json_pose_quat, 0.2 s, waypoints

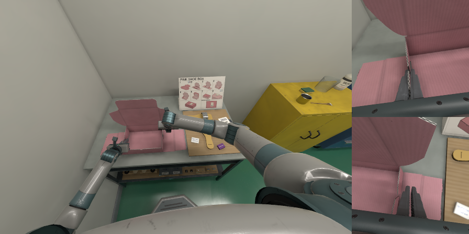R 611 -21 109, 35 4 -93, -7 -100 -7, 5. L 621 305 23, 76 -6 -65, -8 -100 1, 2. Base. Head -8 50. Camera 127 -11 835, 64 -9 -77, -14 -99 0
{"right": {"position": [0.611, -0.021, 0.109], "rotation": [0.027, -0.983, 0.040, -0.179], "gripper": 0.005}, "left": {"position": [0.621, 0.305, 0.023], "rotation": [0.019, 0.907, -0.033, 0.420], "gripper": 0.002}, "base": [0.000, 0.000, 0.000], "head": [-0.141, 0.873]}

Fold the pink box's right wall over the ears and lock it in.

{"right": {"position": [0.602, -0.102, 0.106], "rotation": [0.091, -0.983, 0.048, -0.150], "gripper": 0.000}, "left": {"position": [0.620, 0.309, 0.010], "rotation": [0.036, 0.902, -0.025, 0.429], "gripper": 0.000}}
